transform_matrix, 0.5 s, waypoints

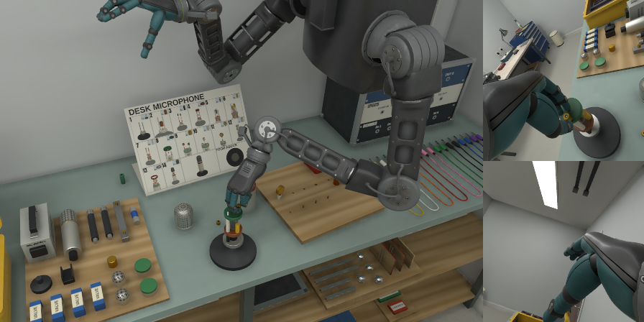R 582 -62 629, 76 31 -57, 61 -7 79, 96, tips 15 -12 123, 21 106 124, 4 106 125, -13 107 122. L 376 113 186, 0 0 -100, -86 -51 0, 18, tips 15 -31 124, 24 -64 126, 6 -63 125, -11 -41 60. Base. Camera 734 885 1009, -33 -71 -62, -91 41 2
right matrix: -0.201 0.614 0.763 0.582 0.950 -0.069 0.305 -0.062 0.240 0.786 -0.569 0.629; gripper: 0.096; thumb: 0.015 -0.012 0.123; index: 0.021 0.106 0.124; middle: 0.004 0.106 0.125; ring: -0.013 0.107 0.122
left matrix: 0.506 -0.863 0.004 0.376 -0.863 -0.506 0.001 0.113 0.001 -0.004 -1.000 0.186; gripper: 0.018; thumb: 0.015 -0.031 0.124; index: 0.024 -0.064 0.126; middle: 0.006 -0.063 0.125; ring: -0.011 -0.041 0.060
base: 0.000 0.000 0.000

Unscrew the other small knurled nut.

right matrix: -0.201 0.614 0.764 0.583 0.950 -0.069 0.305 -0.062 0.239 0.787 -0.569 0.629
left matrix: -0.550 -0.835 -0.001 0.377 -0.835 0.550 0.003 0.113 -0.002 0.002 -1.000 0.187; gripper: 0.017; index: 0.024 -0.063 0.126; middle: 0.006 -0.064 0.125; ring: -0.009 -0.040 0.065
